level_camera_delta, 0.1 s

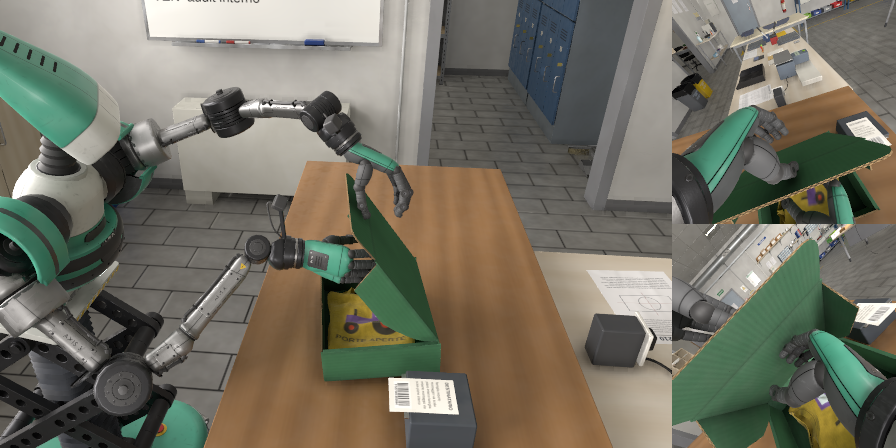R 68 583 943, 73 18 66, 67 0 -74, 46, tips 14 17 124, 22 78 125, 4 77 125, -13 78 122, -27 80 109. L 93 496 925, 7 94 -34, -100 6 -4, 46, tips 15 -16 124, 21 -77 125, 4 -78 125, -13 -78 122, -28 -80 109. Base. Camera 1597, 0 49 87, 100 -1 0

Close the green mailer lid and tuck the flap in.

R506502500500500500502t500500500i502503501m500500500r500500500l500500500 L507502500500500497504t500504500i500500500m500501500r500501500l500501500 B500500500
